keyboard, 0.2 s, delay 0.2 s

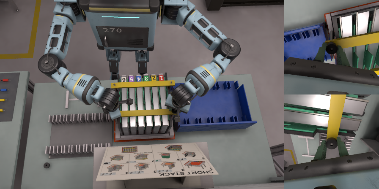R -129 1094 331, 0 100 0, 40 0 -92, 30. L 175 1094 348, 0 100 0, -93 0 37, 31. Base. Camera 2119, 1 93 37, 100 -1 0

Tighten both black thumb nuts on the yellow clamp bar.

R> w1 e24 x10 L> e22 x10
